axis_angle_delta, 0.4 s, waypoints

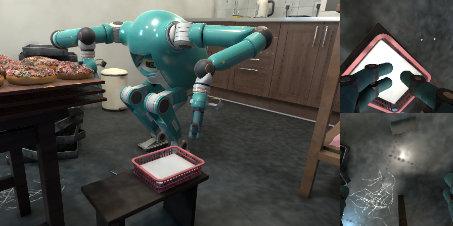R 507 15 463, 0 0 -100, 0 100 0, 126, tips 0 -75 146, 12 74 147, -12 74 147. L 394 525 387, 29 12 -95, 77 55 31, 10, tips 0 14 146, 12 -13 146, -12 -13 146. Camera 1041 1015 722, -69 -65 -30, -70 72 4

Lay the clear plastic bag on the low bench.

right position: 0.0 0.0 0.0
left position: -0.2 -1.2 -1.6; rotation: 0.25 -0.39 -0.89 26.1; gripper: 1.0; thumb: 0.0 0.0 0.0; index: 0.0 0.0 0.0; middle: 0.0 0.0 0.0
